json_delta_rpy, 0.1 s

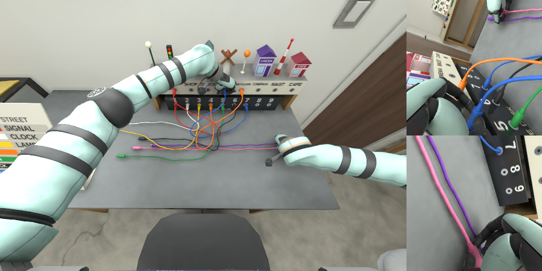R 432 -325 0, 0 -42 -91, 100 -1 0, 4, tips 14 28 90, 15 52 91, 5 36 63. L 638 -92 118, 36 0 -93, 1 100 0, 1, tips 17 -29 89, 15 -48 92, 6 -38 53. Base. Head 0 46. Camera 164 -2 502, 55 0 -83, 0 -100 0

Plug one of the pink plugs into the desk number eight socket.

{"right": {"thumb": {"thumb_x": 0.9, "thumb_y": -3.9, "thumb_z": 0.1}, "index": {"index_x": 0.2, "index_y": 2.7, "index_z": -0.1}}, "left": {"position": {"x": 0.1, "y": -0.7, "z": -1.4}, "grip": 0.00}}
